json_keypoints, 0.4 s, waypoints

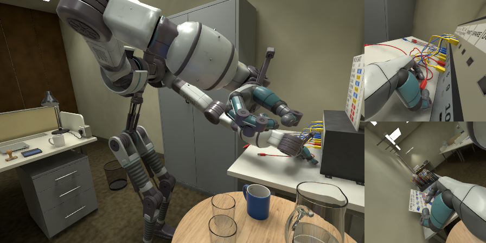R 737 -596 1157, 66 -67 -34, -71 -70 0, 7, tips 24 39 133, 26 78 135, 9 54 93. L 941 118 786, 68 27 -68, 38 -93 1, 19, tips 24 -31 133, 25 -85 135, 9 -54 93. Base. Camera 702 -926 1251, -41 88 -24, 91 40 -7
{"right": {"points": [657.2, -516.5, 1198.2, 746.1, -586.9, 1156.8, 727.0, -605.8, 1156.8], "thumb": [24.0, 38.7, 133.2], "index": [26.2, 77.9, 135.4], "middle": [8.8, 54.0, 93.0]}, "left": {"points": [859.1, 85.6, 867.9, 948.1, 100.3, 786.4, 933.5, 136.1, 786.0], "thumb": [23.9, -30.8, 133.3], "index": [25.3, -85.4, 135.3], "middle": [8.9, -54.2, 92.6]}, "base": [0.0, 0.0, 0.000]}

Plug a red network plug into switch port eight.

{"right": {"points": [656.8, -516.4, 1198.6, 745.8, -586.7, 1157.3, 726.7, -605.8, 1157.2], "thumb": [24.1, 38.8, 133.2], "index": [26.1, 77.7, 135.4], "middle": [8.8, 54.1, 92.4]}, "left": {"points": [858.5, 86.2, 867.5, 946.4, 103.3, 785.9, 934.0, 133.6, 785.5], "thumb": [23.8, -35.8, 133.3], "index": [25.3, -80.4, 135.3], "middle": [7.9, -54.2, 92.6]}, "base": [0.1, 0.0, 0.000]}
